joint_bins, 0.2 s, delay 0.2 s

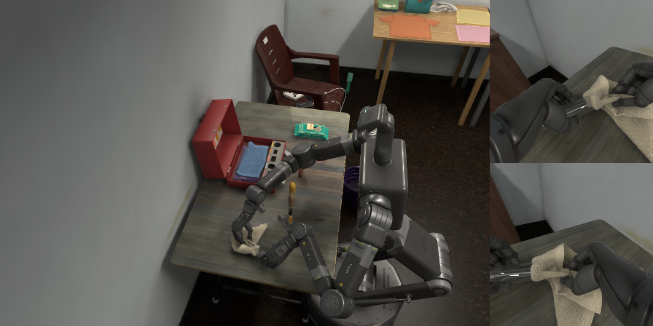R joints 73 -3 -82 55 77 -41 22, 543 199 750, -27 35 -90, 79 62 0, 7, tips 21 26 125, 22 51 126, 4 47 125, -12 46 121, -28 49 110. L joints 28 52 -49 132 3 -95 128, 438 255 763, 45 -24 -86, -47 -88 0, 27, tips 16 -25 124, 21 -68 125, 4 -66 126, -13 -62 122, -28 -64 109. Torso joints 213. Base. Camera 248 1167 2257, 19 -68 -71, -97 -23 -4

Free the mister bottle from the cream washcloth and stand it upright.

127 127 128 126 128 128 127 0 128 128 128 128 128 128 128 128 128 128 128 128 128 128 128 130 129 125 128 129 129 130 32 134 126 127 128 128 128 128 127 129 128 128 128 128 128 128 128 128 128 128
